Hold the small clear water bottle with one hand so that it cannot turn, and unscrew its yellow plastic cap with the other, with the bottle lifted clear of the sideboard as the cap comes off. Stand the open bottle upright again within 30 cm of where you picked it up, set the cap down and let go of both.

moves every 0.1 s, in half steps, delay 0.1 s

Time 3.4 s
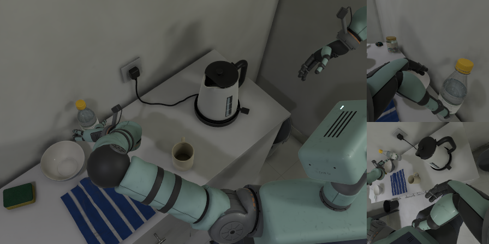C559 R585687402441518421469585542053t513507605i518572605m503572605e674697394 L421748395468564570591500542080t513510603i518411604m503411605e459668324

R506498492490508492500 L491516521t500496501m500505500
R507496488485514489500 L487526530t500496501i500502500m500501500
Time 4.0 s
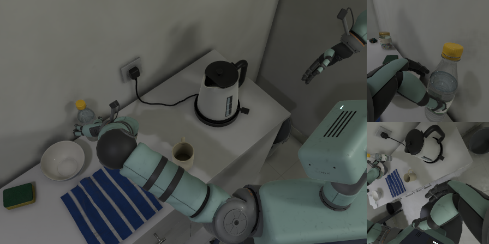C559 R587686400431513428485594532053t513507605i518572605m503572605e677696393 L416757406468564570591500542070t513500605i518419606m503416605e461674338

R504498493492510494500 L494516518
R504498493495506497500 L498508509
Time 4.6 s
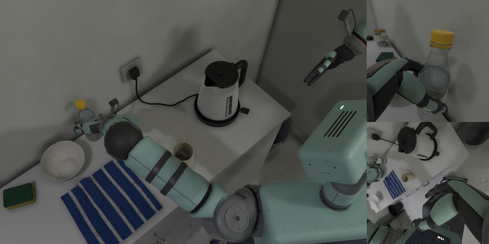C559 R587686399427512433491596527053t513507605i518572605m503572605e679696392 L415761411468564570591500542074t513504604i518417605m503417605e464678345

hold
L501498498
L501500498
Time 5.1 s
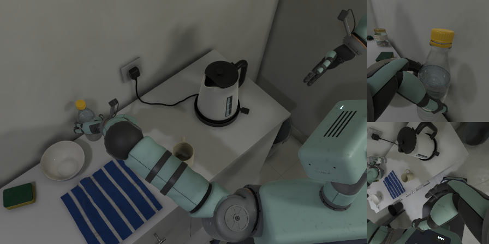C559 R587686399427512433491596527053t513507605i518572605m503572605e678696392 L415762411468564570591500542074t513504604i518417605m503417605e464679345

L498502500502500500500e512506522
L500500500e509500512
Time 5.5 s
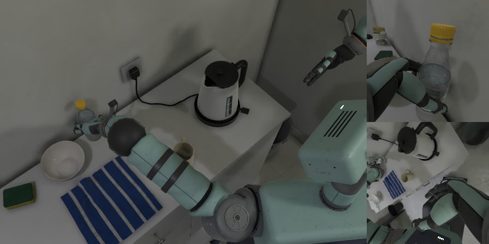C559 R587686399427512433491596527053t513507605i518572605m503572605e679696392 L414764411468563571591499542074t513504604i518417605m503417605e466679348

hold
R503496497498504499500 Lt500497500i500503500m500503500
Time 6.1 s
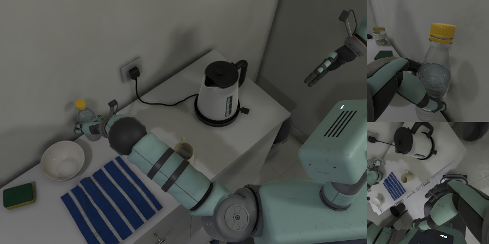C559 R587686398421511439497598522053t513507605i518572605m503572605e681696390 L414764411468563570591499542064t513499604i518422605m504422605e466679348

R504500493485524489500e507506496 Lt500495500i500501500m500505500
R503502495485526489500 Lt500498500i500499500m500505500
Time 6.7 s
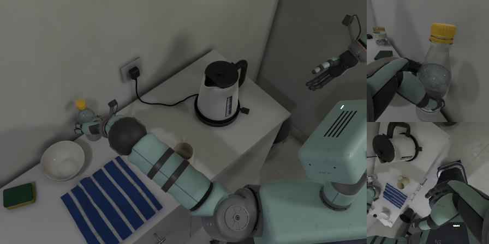C559 R587688398409512462512599504053t513507605i518572605m503572605e683696389 L414764411468563570591499542056t513494604i518425605m504426605e466679348

R501500498495508497500 Lt501473496i499520499m500512499
Li499520498
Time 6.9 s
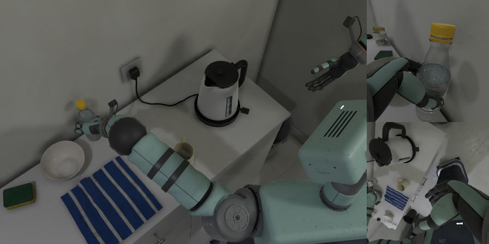C559 R587688398407513465513599501053t513507605i518572605m503572605e683696389 L414764411468563570591499542054t513493605i518426605m503426605e466679348

R501498498 Li500519498
R501498498 Lt502474495
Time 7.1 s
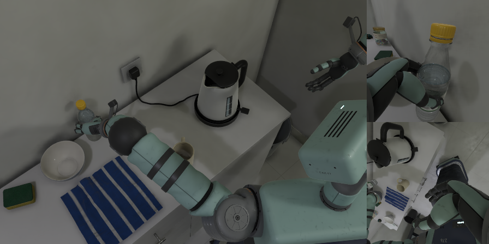C559 R587688398407513466514599500053t513507605i518572605m503572605e683696389 L414764411468563570591499542052t513492605i517427605m503428605e466679348

hold
hold
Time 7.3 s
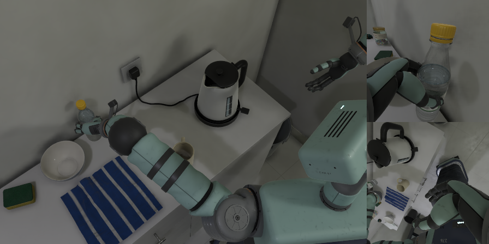C559 R587688398407513466514599500053t513507605i518572605m503572605e683696389 L414764411468563570591499542051t513492605i518428605m503428605e466679348

hold
hold
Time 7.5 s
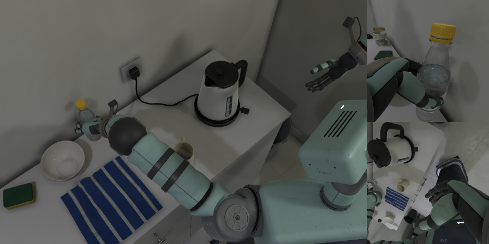C559 R587688398407513466514599500053t513507605i518572605m503572605e683696389 L414764411468563570591499542051t513492604i518428605m503428605e466679348

hold
L504498499
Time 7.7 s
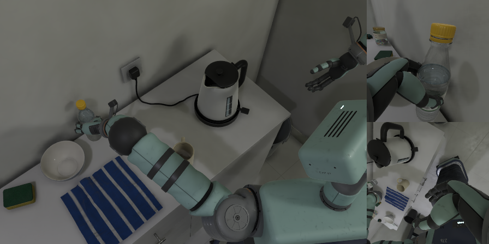C559 R587688398407513466514599500053t513507605i518572605m503572605e683696389 L414764411468563570591499542051t513492604i518428605m503428605e466679348

hold
L501496498
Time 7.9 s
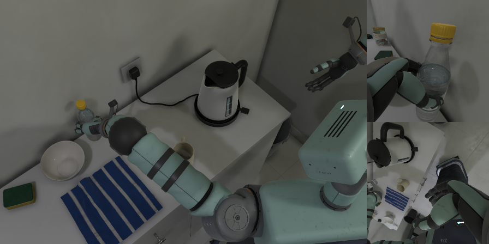C559 R587688398407513466513599500053t513507605i518572605m503572605e683696389 L414764411468563571591500542051t513492604i518428605m503428605e466679349

hold
R501498498498502499500 L501490498
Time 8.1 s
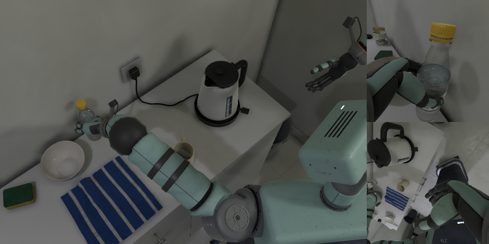C559 R587688398407513466513599500053t513507605i518572605m503572605e683696389 L414764411468563571591500542051t513492604i518428605m504428605e466679348

R500500498497508497500 L503476495498500500500
R497502497495514495500 L505454495
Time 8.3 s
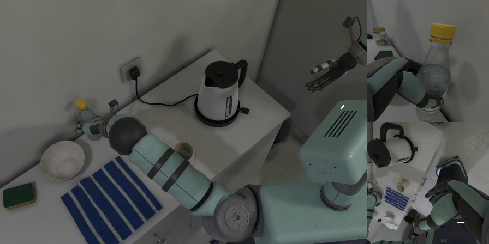C559 R587688398407513466514599499053t513507605i518572605m503572605e683696389 L414763411468564570591500542051t512492604i518428605m503428605e466679348

R497504497490522492500 L511428493500502502500
R497508497485528491500 L519412495500504502500
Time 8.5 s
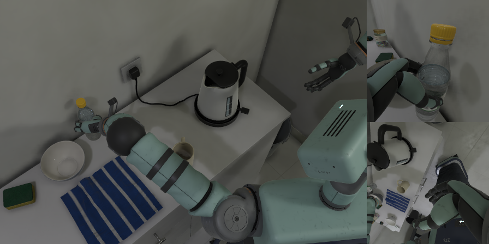C559 R586689399405514471516599497053t513507605i518572605m503572605e683696389 L414759411468564570591500542051t512492604i518428605m503428605e465676346

R496510499485532491500 L527408501500506500500
R492512500485532489500 L538414511500512500500
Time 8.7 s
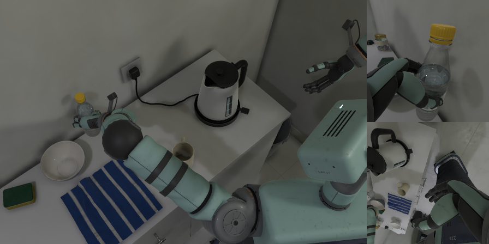C559 R585690399403516481519598489053t513507605i518572605m503572605e683695389 L416750410469564570592500540051t511492604i518428605m503428605e465670340

R490512502485532489500 L549424521500520502500
R488512503485532491500 L556436527500524500500
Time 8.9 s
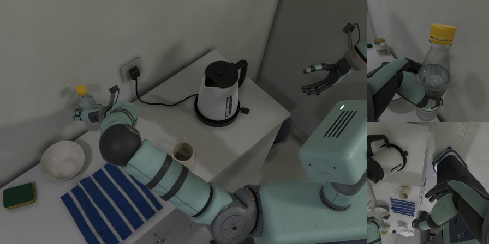C559 R583692400402520495521595479053t513507605i518572605m503572605e682694389 L421739412474564572594500534051t511492604i518428605m503428605e465663333

R488512501484532492500 L565446529502528500500
R487512499483530490500 L573454527502532500500t505474496e493494473
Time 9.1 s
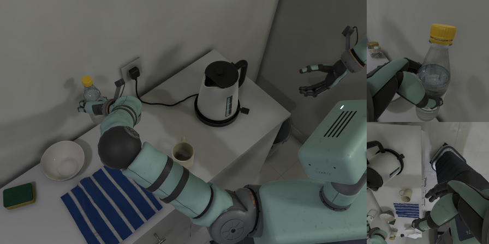C559 R582694401403523503521594473053t513507605i518572605m503572605e682694389 L426735415479564574596500527051t511492604i518428605m503428606e466662332

R487514499483530490500 L576464522500536500500e489502472
R487512499483532490500 L576472516500538500500
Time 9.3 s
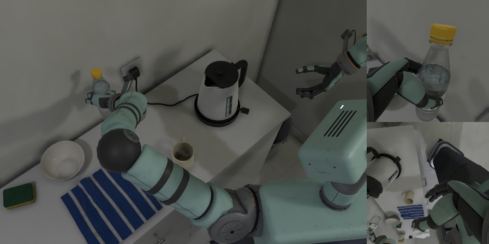C559 R580696401405528515521590462053t513507605i518572605m503572605e679692391 L437729419491564576599500512051t512492605i518428605m503428606e465661327

R485512500483530490500 L577478512500536500500
R486512501483530490500 L578482505502536500500
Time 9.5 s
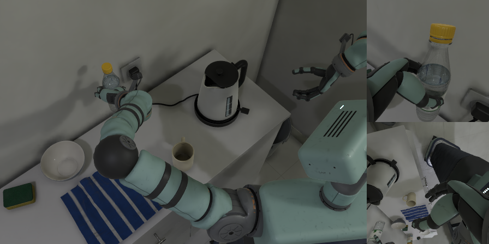C559 R578698402409534524519586453053t513507605i518572605m503572605e676691392 L445727421502564577600500498051t513492605i518428605m503428606e464660324

R488512501483530488500 L577486501502538500500
R487510497481530488500 L575488496500538500500
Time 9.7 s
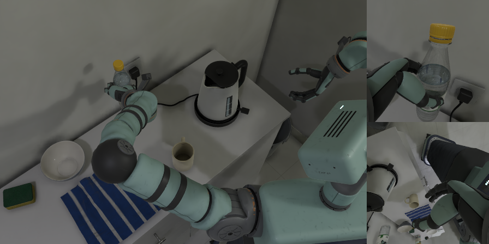C559 R576700403414539532517582446053t513507605i518572605m503572605e674690394 L454726422512564576599500484051t513492605i518428605m503428606e463661321

R487510497481528488500 L574492490500536500500
R489508499481528488500 L573494488500536500500
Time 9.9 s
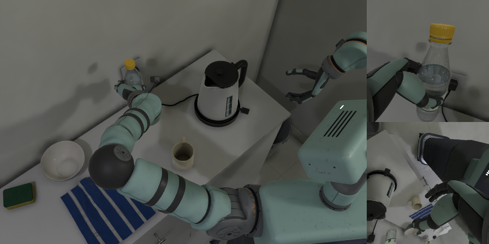C559 R575701403420546538514577438053t513507605i518572605m503572605e670689395 L462726422523564573595500470051t513492605i518428605m503428606e462662319

R489508499481528488500 L573496486500536500500e481524480
R491506496478526487500 L576498481500538500500e476534477
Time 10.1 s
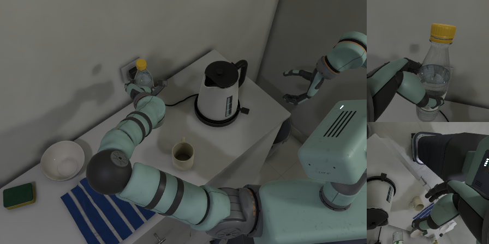C559 R574702403425551542511573432053t513507605i518572605m503572605e669688395 L469726421530564571592500461051t513492605i518428605m503428606e461662318

R491504496478526487500 L575500477500538498500e481530480
R493504496478526487500 L574502475500536498500e486520487
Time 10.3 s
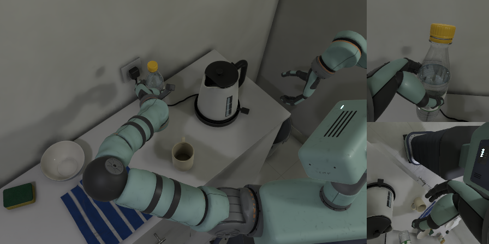C559 R573704403432558545508566425053t513507605i518572605m503572605e665687396 L477726419540564566585500448051t513492605i518428605m503428606e459666315

R495500495478524487500 L574502473500536500500e490516492
R497500495476522485500 L575504471500538500500
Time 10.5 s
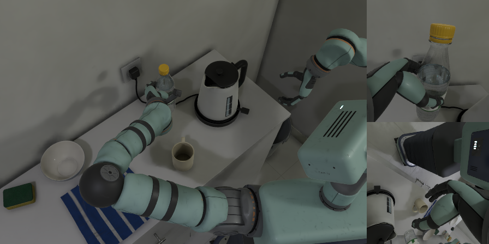C559 R571705403442567546502557418053t513507605i518572605m503572605e661685398 L488727416551564558575500434051t513492605i518428605m503428606e457669313

R497498497476522485500 L575508469500538498500
R499496496476522485500 L573510469500536498500
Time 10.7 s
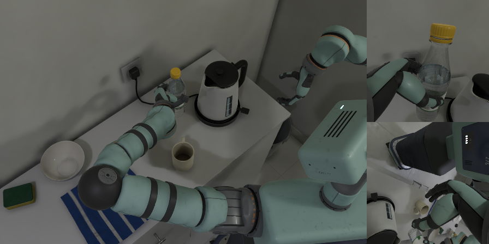C559 R571705403450575544498549413053t513507605i518572605m503572605e657684398 L496728413558564550565500424051t513492605i518428605m503428606e456670313

R501496496475520484500 L575512469500536500500
R503492497475520484500 L575514469500536500500
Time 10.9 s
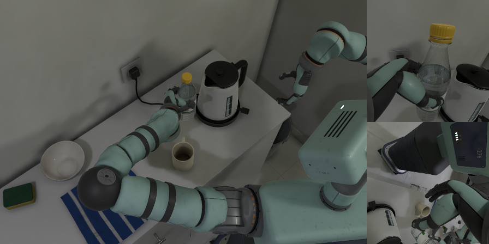C559 R571706402456580541494543410053t513507605i518572605m503572605e656684398 L503729410563564543557500418051t513492605i518428605m503428606e455671313

R503492495473520484500 L575514469500536498500
R505492497473518484500 L573516471500536498500
